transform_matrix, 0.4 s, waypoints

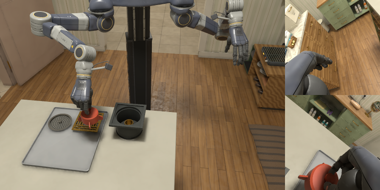R 538 -294 188, 1 0 -100, 97 -25 1, 6, tips 15 32 124, 16 61 125, 7 45 63, -10 42 57, -21 41 52. L 354 398 280, 0 0 -100, -100 0 0, 96, tips 15 12 123, 21 -106 124, 4 -106 125, -13 -107 122, -28 -104 102. Base. Camera 1313 -158 904, -76 10 -65, 13 99 -1
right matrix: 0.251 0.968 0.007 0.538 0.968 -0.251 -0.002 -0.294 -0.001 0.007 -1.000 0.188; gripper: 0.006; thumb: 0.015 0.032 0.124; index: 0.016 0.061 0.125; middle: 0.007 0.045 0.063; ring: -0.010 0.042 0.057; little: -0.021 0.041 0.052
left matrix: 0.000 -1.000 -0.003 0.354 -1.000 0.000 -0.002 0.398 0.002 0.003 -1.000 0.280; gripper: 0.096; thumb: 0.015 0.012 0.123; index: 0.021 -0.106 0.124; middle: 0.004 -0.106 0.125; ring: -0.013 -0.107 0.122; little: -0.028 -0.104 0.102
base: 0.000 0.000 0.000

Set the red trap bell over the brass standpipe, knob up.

right matrix: 0.236 0.972 0.001 0.520 0.972 -0.236 0.003 -0.198 0.003 0.000 -1.000 0.208; gripper: 0.000; thumb: 0.017 0.044 0.120; index: 0.017 0.050 0.122; ring: -0.010 0.043 0.056; little: -0.021 0.041 0.051
left matrix: 0.000 -1.000 -0.002 0.354 -1.000 0.000 -0.002 0.398 0.002 0.002 -1.000 0.280
